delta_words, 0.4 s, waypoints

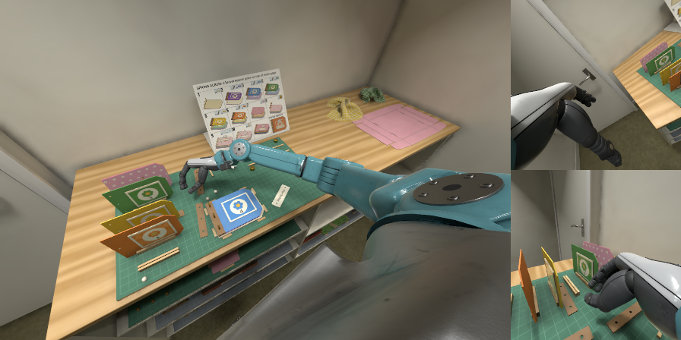R -222 477 364, -47 71 -52, -85 -22 48, 13, tips 15 33 124, 21 60 125, 4 61 125. L -515 160 -88, 0 100 0, 60 0 -80, 96, tips 15 12 123, 21 -106 124, 4 -106 125. Base. Head -37 47. Camera 573, 0 73 68, 100 0 0

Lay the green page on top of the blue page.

R left 36 up 10 away 25 tipnear 17 cw 21 tipleft 6 open 2t500498500i500501500m500501500 L right 0 B500500500
